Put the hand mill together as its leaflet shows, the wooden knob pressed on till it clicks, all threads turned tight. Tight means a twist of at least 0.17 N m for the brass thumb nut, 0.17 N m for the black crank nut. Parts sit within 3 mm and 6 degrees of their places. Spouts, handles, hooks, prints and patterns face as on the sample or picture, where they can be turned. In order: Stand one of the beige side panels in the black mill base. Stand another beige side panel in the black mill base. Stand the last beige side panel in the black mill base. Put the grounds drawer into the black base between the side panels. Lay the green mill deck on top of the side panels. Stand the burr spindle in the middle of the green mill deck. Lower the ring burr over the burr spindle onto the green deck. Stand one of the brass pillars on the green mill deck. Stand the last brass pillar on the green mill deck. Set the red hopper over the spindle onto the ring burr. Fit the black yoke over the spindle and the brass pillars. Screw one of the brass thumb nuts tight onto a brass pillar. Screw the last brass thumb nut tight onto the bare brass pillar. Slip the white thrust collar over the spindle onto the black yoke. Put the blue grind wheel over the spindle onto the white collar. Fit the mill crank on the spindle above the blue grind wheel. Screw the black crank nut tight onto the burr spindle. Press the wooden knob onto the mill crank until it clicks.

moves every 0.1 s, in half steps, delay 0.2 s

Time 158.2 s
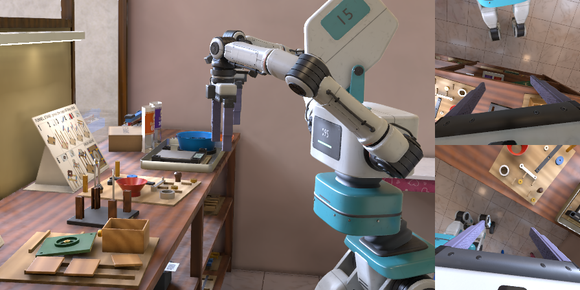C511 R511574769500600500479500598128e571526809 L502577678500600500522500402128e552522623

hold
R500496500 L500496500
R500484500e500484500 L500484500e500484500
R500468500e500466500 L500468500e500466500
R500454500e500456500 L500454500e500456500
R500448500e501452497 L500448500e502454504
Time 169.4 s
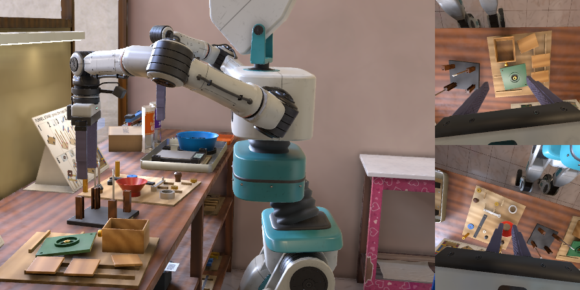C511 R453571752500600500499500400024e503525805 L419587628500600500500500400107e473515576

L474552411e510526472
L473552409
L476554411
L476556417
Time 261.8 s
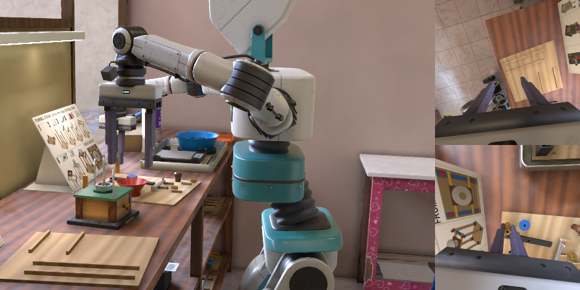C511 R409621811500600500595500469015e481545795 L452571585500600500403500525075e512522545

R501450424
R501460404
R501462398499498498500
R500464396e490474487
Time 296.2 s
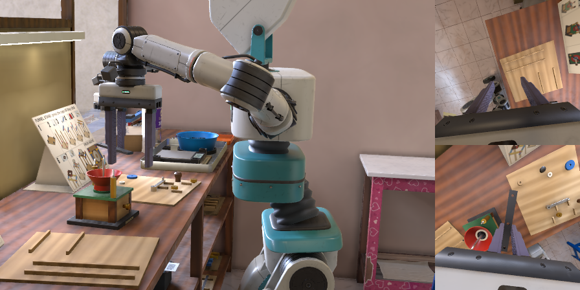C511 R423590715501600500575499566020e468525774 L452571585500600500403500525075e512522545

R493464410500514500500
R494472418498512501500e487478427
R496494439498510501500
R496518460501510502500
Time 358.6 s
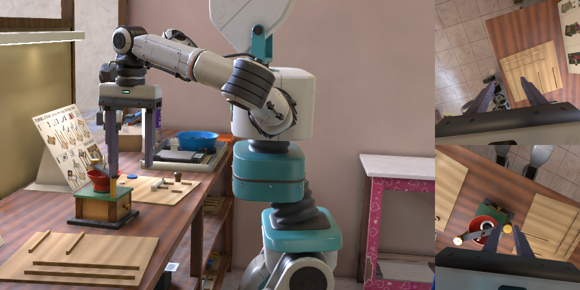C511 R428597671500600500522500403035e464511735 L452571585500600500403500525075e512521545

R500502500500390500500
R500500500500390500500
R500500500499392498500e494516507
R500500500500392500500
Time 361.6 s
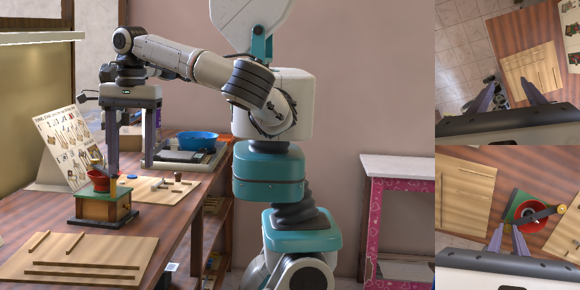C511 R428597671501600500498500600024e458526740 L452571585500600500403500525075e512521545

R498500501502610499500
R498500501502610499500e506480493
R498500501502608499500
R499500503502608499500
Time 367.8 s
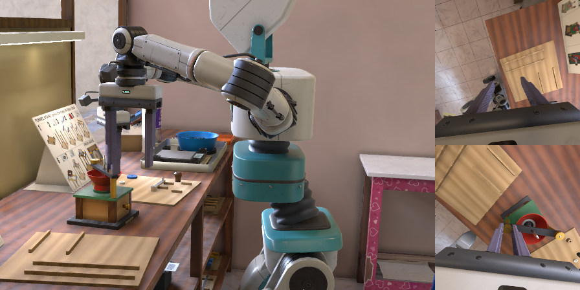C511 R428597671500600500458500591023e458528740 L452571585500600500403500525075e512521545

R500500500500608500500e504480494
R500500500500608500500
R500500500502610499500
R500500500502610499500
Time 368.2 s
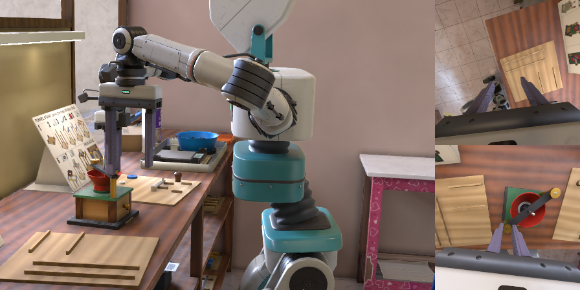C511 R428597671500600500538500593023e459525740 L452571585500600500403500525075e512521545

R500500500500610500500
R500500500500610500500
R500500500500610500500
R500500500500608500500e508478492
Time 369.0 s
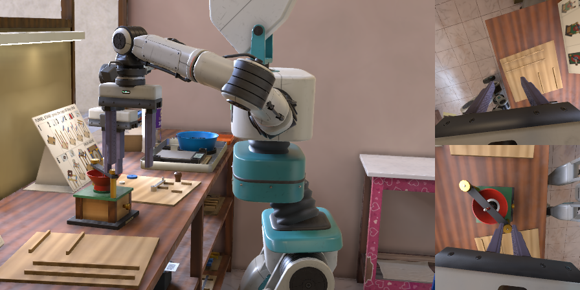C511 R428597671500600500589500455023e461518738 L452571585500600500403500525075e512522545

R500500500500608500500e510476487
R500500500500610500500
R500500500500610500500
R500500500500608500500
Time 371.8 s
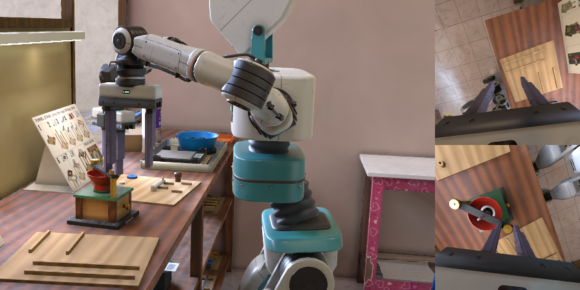C511 R428597671500600500581500442035e461518738 L452571585500600500403500525075e512522545

R500500500500390500500
R500500500500392500500
R500500500500392500500
R500500500500390500500
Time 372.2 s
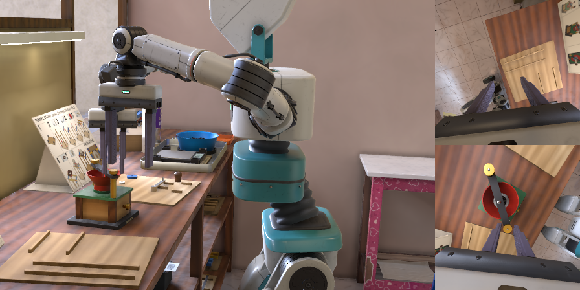C511 R428597671500600500598500520035e460521739 L452571585500600500403500525075e512521545

R500500500500390500500
R500502500500392500500e497508499
R500500500500392500500
R500500500500390500500
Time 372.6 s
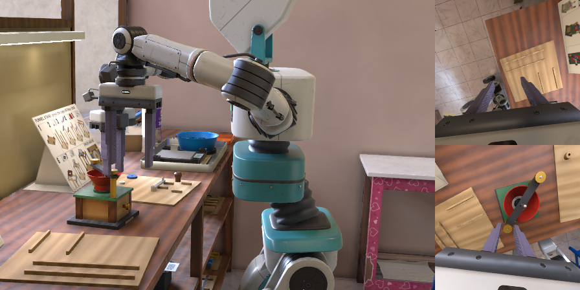C511 R428597671500600500552500586035e458525740 L452571585500600500403500525075e512521545

R500500500500390500500
R500500500500392500479
R500500500501392502500
R500500500501398502500
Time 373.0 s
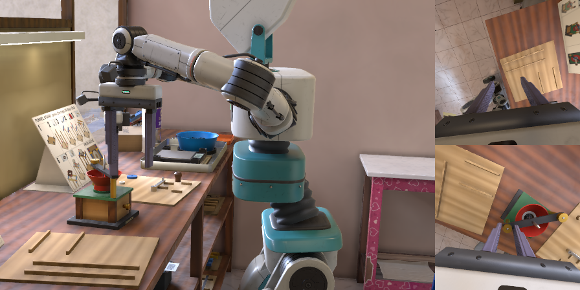C511 R428597671500600500472500596035e458528740 L452571585500600500403500525075e512521545

R500500500500436500500
R500500500500478500500
hold
R500500500500500500500
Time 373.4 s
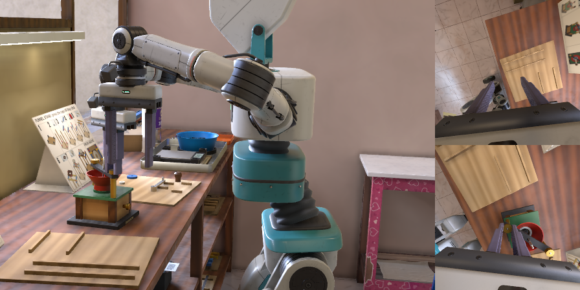C511 R428597671500600500418500557022e457530740 L452571585500600500403500525075e512521545

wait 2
R500500500500546500500
R500500500500592500500e503484497
R500500500500608500500
R500500500500608500500
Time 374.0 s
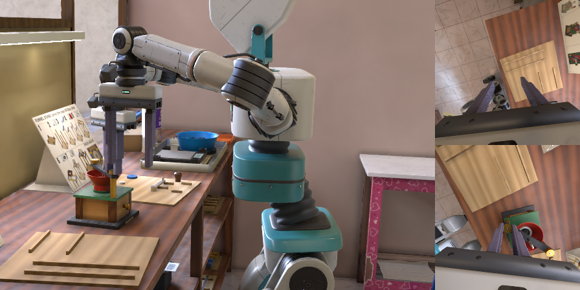C511 R428597671500600500420500560022e457530740 L452571585500600500403500525075e512521545

R500500500500608500500
R500500500500608500500
R500500500500610500500
R500500500500610500500e506482498
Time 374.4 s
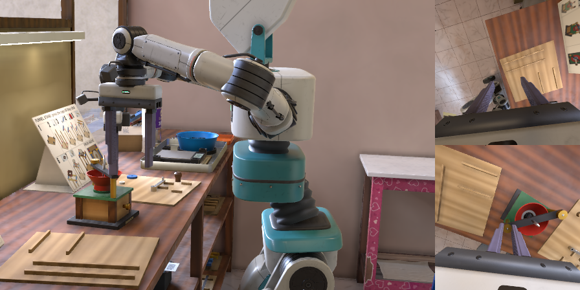C511 R428597671500600500498500600022e458527740 L452571585500600500403500525075e512521545

R500500500500608500500
R500500500500608500500
R500500500500610500500
R500500500500610500500
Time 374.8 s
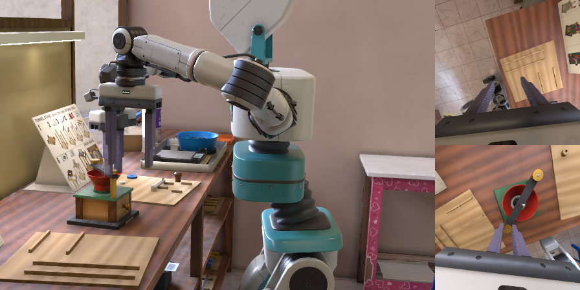C511 R428598671500600500572500570022e459524739 L452571585500600500403500525075e512522545

R500500500500608500500e507478497
R500500500500608500500
R500500500500610500500
R500500500500610500500
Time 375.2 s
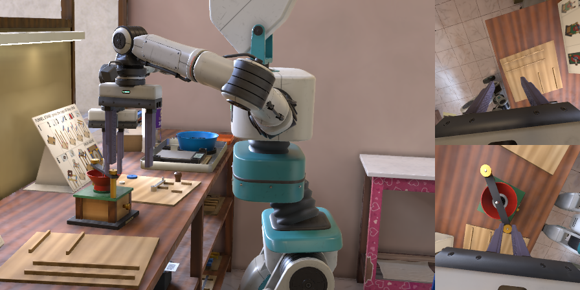C511 R428598671500600500600500495022e460520738 L452571585500600500403500525075e512521545

R500502500500608500500
R500502500500608500500
R500502500500610500500e512472488
R500502500501610502500
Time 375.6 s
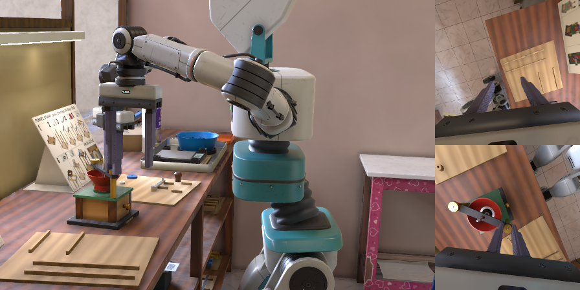C511 R428598671500600500564500423022e461517737 L452571585500600500403500525075e512521545

R500502500501608502500
R500502500500608500500
R500502500500608500500
R500502500500610500500
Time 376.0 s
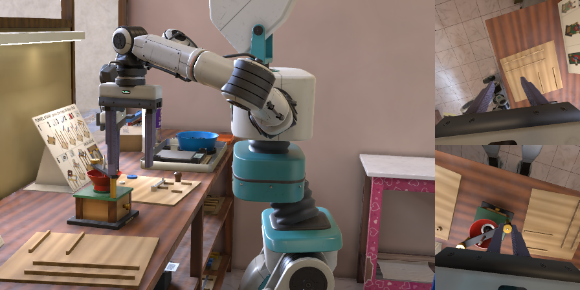C511 R428598671500600500487500401022e464511735 L452571585500600500403500525075e512521545

R500502500500610500500
R500502500500608500500
R500502500500608500500
R500502500500602500512
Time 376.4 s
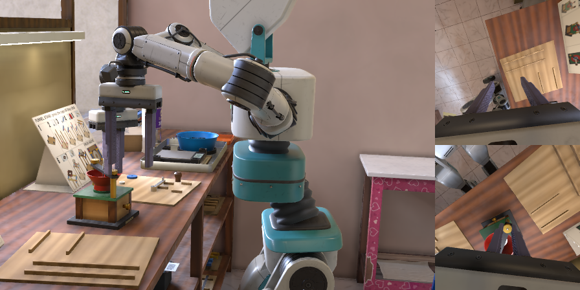C511 R428598671500600500418500442022e466507731 L452571585500600500403500525075e512521545

R500500500500564500500
R500500500500514500500
R500500500500456500500
R500500500500412500500e488514514
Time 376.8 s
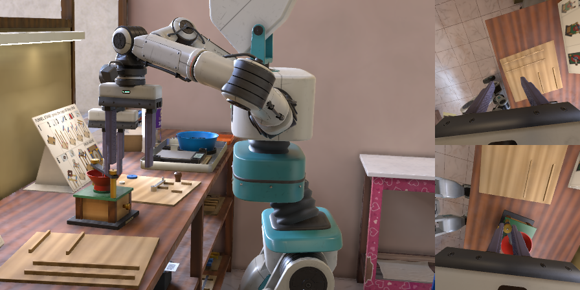C511 R428598671500600500400500507022e469503728 L452571585500600500403500525075e512521545

R500500500500394500500
R500500500500392500500
R498500501500392500500
R500500500500390500500
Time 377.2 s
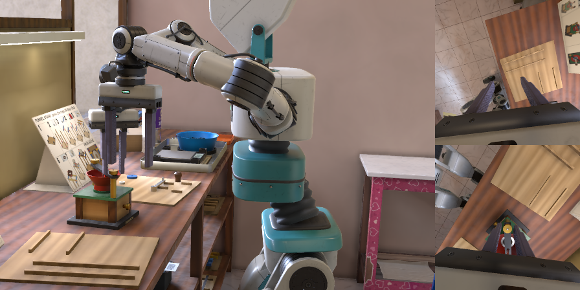C511 R428598671500600500411500455034e467505730 L452571585500600500403500525075e512521545

R500500500500390500500
R500500500500392500500
R499500498500392500500
R500500500500390500500
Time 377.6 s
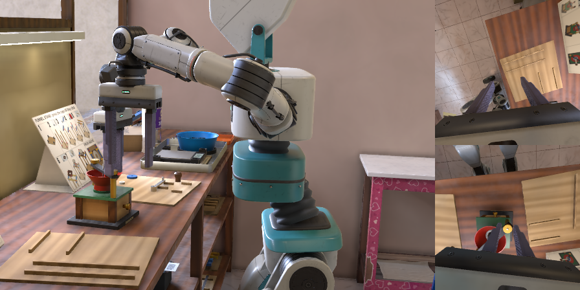C511 R428598671500600500473500404034e464511734 L452571585500600500403500525075e512521545

R500500500500390500500e493516509
R500500500500392500500
R500500500500392500500
R500500500500390500500
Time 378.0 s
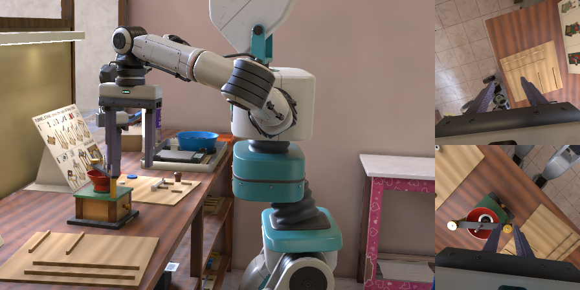C511 R428598671500600500543500410034e462516737 L452571585500600500403500525075e512521545

R500500500500390500500
R500500500499392498500
R500502500499392498500e496512502
R500502500500390500500
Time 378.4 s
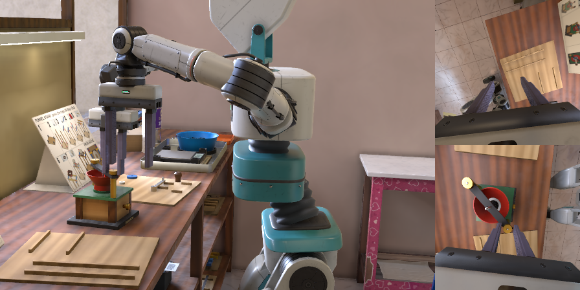C511 R428598671500600500598500480034e460520739 L452571585500600500403500525075e512521545

R500500500500390500500
R500500500500392500500
R500500500500392500500
R500500500500390500500
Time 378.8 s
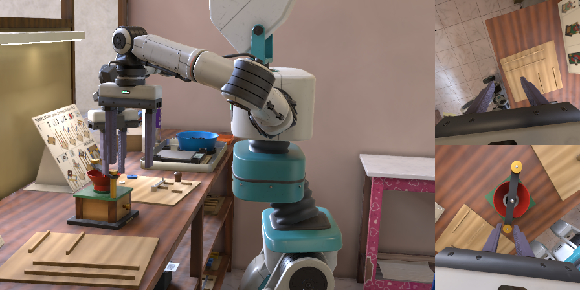C511 R428598671500600500587500550034e459523739 L452571585500600500403500525075e512521545

R500500500500390500500
R500500500500392500500
R500500500500392500500
R500500500500390500479e499502498
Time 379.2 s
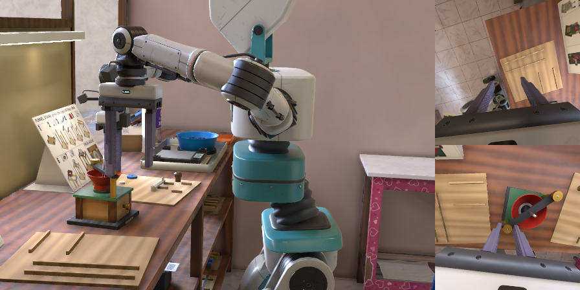C511 R428598671500600500512500599034e458527740 L452571585500600500403500525075e512521545

R500500500500390500500
R500500500500398500500
R500500500500438500500
R500500500500478500500
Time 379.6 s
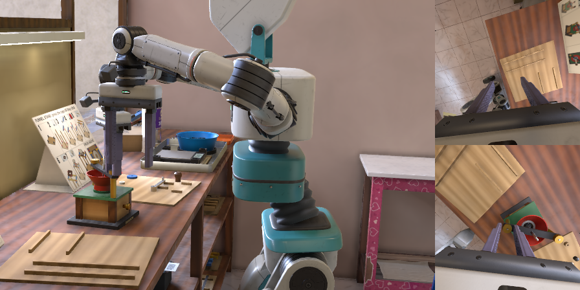C511 R428598671500600500435500576028e458529740 L452571585500600500403500525075e512521545

hold
hold
hold
hold
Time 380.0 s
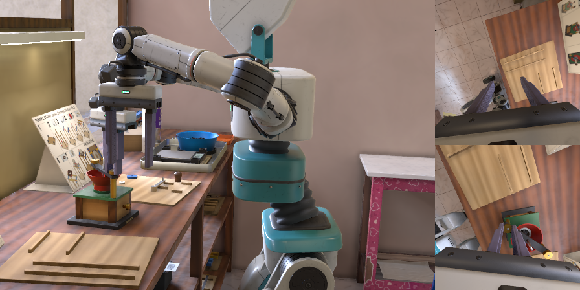C511 R428598671500600500417500555022e457530740 L452571585500600500403500525075e512521545

R500502500500546500500
R500502500500592500500
R500500500500608500500
R500500500501608502500
R500500500502610499500
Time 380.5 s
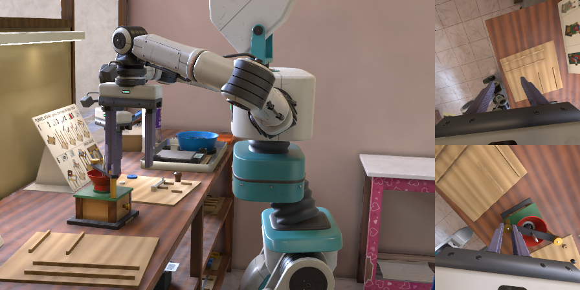C511 R428598671500600500440500580022e457529740 L452571585500600500403500525075e512521545

R500500500502610499500e504482494
R500500500500610500500
R500500500501606502500
R500500500500490500500 L500500500
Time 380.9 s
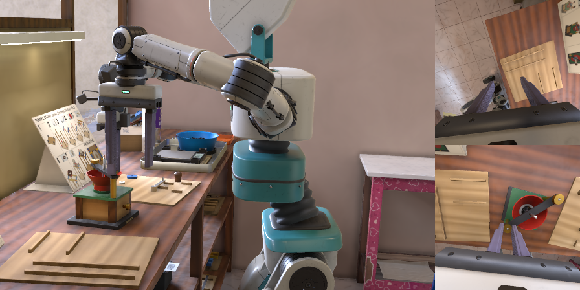C511 R428598671501600500526500597022e458527740 L452571585500600500403500525075e512521545

hold
hold
hold
hold
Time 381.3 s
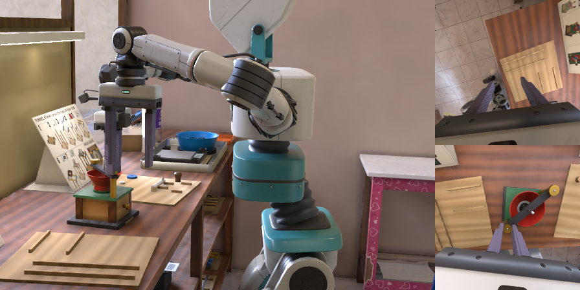C511 R428598671500600500533500594022e458526740 L452571585500600500403500525075e512521545

R500500500500514500500
R500500500500528500500
R500500500500524500500
hold
hold
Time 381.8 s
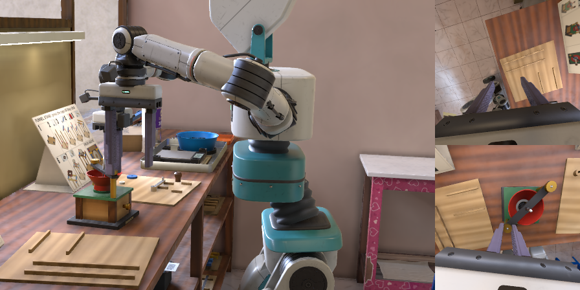C511 R428598671500600500542500591022e458526740 L452571585500600500403500525075e512521545

R500500500500504500516
hold
hold
hold
hold
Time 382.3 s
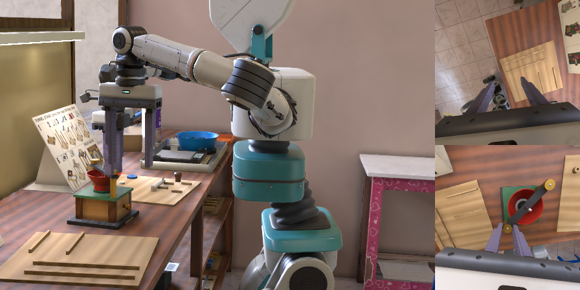C511 R428598671500600500544500590029e458526740 L452571585500600500403500525075e512521545

hold
R500484500
R500464500
R500438500
R499424503
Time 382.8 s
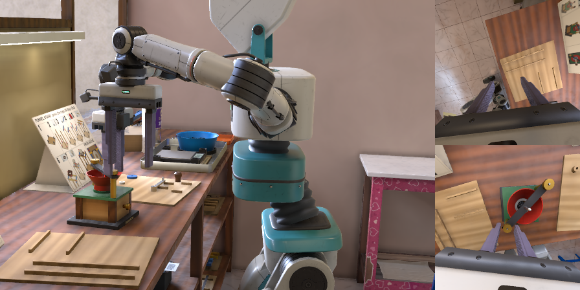C511 R428596671500600500545500589038e458525740 L452571585500600500403500525075e512521545

R497432519500498500500
R497454538e510476528
R495486565500498500500e510486554
R491512588500496500500
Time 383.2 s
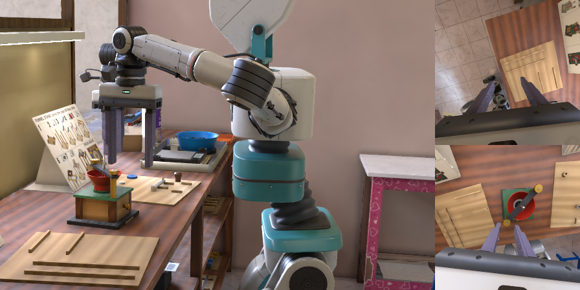C511 R428582673500600500544500590038e460519740 L452571585500600500403500525075e512521545

R492524599
R491528602502496499500
R491528602502496499500
R491528603502496499500
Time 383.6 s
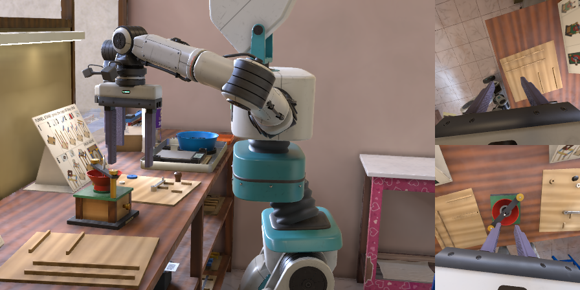C511 R426582690500600499542500591038e463519756 L452571585500600500403500525075e512521545

R489528604
R489528604500498500500e533518569
R491528602500496500500e535516563
R491528602502496499500e537518558
